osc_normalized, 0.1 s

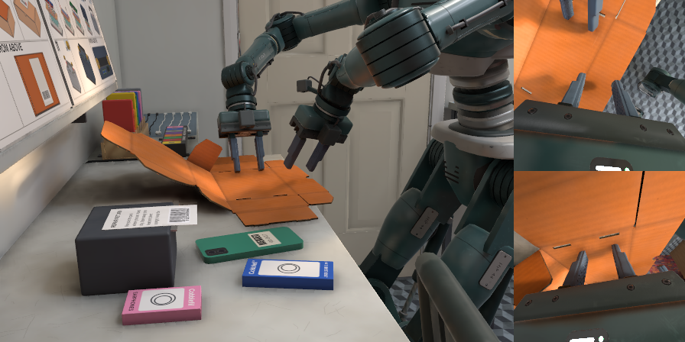R 439 -89 18, -2 47 -88, -100 -4 0, 42. L 346 -5 38, 35 -34 -87, -92 -32 -24, 46. Base. Camera 612 1005 302, -17 -95 -26, -98 18 -3

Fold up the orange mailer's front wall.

[0.000, 0.000, 0.000, 0.000, 0.000, 0.000, 0.24, -0.030, 0.019, 0.002, 0.085, -0.065, -0.037, 0.17, 0.000, 0.000, 0.000]
